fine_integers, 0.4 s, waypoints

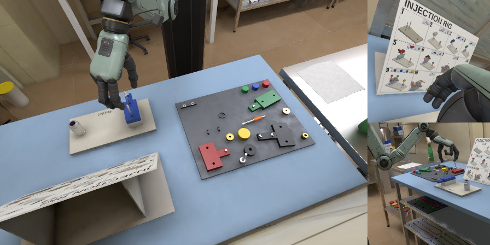R 614 -11 178, 1 -1 -100, 98 -20 1, 64, tips 19 15 149, 31 97 150, 8 98 150, -14 48 80. Base. Camera 936 246 600, -51 -14 -85, -20 98 -4
61373,-1070,17799,24312,19755,20,6367,1930,1473,14865,3062,9730,15011,805,9768,15002,-1364,4821,7953,0,0,0

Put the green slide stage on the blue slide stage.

56066,12445,17074,21524,22978,35,6389,1939,1447,14864,3060,9750,15012,800,9728,15000,-1363,4820,7962,-3,0,1
